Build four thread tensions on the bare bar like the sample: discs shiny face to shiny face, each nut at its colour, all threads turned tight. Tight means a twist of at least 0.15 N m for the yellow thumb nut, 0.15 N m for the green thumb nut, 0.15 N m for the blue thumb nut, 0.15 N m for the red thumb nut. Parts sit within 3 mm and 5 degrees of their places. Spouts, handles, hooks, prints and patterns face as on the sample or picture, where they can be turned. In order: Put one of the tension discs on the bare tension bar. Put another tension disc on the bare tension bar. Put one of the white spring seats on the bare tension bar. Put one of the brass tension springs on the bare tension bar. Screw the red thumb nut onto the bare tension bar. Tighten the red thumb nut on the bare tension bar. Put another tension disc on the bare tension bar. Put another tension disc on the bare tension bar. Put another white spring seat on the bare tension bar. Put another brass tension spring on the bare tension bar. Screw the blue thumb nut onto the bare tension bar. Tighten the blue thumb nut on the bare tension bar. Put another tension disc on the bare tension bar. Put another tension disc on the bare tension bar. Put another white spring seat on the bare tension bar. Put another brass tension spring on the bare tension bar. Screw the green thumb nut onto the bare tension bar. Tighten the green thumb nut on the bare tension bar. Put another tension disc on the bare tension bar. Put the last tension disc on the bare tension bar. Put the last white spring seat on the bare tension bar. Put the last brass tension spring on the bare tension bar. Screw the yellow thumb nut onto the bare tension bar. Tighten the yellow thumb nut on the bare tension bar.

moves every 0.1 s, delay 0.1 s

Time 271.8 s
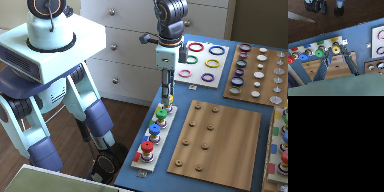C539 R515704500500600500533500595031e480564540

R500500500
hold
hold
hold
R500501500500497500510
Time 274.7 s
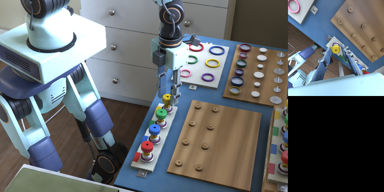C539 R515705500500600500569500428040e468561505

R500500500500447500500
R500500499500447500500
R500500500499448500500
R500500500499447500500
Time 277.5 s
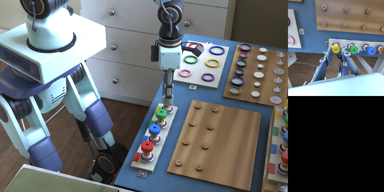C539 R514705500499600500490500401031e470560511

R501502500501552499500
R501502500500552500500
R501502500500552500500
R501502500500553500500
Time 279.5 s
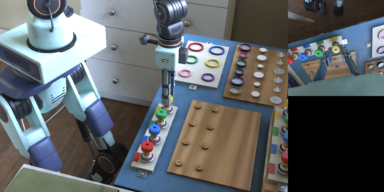C539 R515705500501600500533500594031e480564539

hold
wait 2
R499501501500496501510
R499502501500491501509
R499502501500480501500
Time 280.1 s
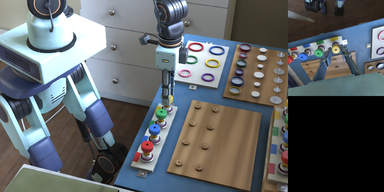C539 R515705500500600500529500596037e480564539

R500501500500468500500
R500500499500458500500
R500499500500450500500
R500500500500447500500
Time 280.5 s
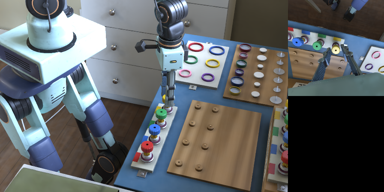C539 R515706500500600500476500597040e479563535

R500500500500447500500
R500500500500447500500
R500500500500448500500
R500500500500447500500
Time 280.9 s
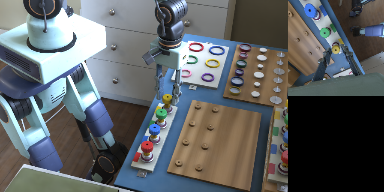C539 R515706500500600500413500549040e476561528

R500500500500447500500
R500500500500448500500
R500500500500448500500
R500499499500447500500
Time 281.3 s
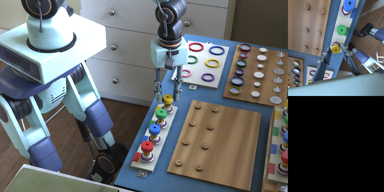C539 R515706501500600500404500471040e474560521

R500499499500446500500
R500500500500447500500
R500500500500447500500
R500500500500447500500
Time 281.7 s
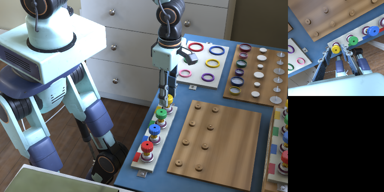C539 R515705500500600500456500410040e472560514

R500500500500447500500
R500500500499447500500
R500500500499447500500
R500500500500448500500
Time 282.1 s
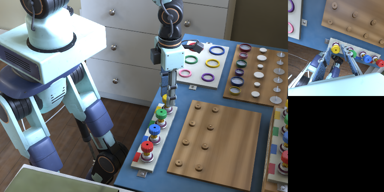C539 R514705500500600500535500406040e469560508

R501500500500447500500
R500500500500447500500
R500500500500447500500
R500500500499447500500
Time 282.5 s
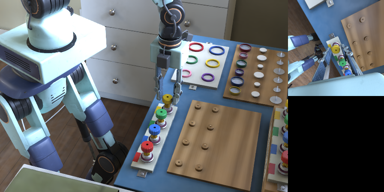C539 R514705500500600500592500461040e467562501

R500500500499447500500
R500500500500447500500
R500500499500448500500
R500501500500448500500
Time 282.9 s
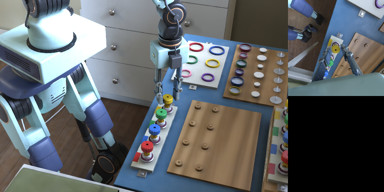C539 R514705500500600500591500541040e464564494

R500500500500449500500
R500500500499457500500
R500500500499468500481
R500500500500484500500
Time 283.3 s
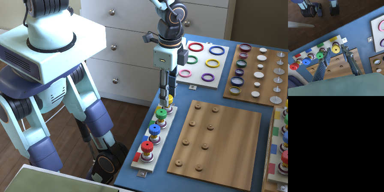C539 R514705500500600500543500590040e462567486

R500500500501500500500
R500500500501515500500
R500500500500528500500
R500501500500540500500
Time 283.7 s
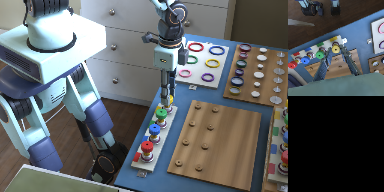C539 R515705500500600500549500587031e462567485

R500501500501549500500
R500501501501552500500
R500501501500552500500
R500501501500552500500
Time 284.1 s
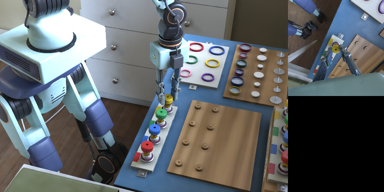C539 R514705500500600500595500531031e464564492

R500501501500552500500
R501501501500552500500
R501501501501552500500
R501501501501552499500
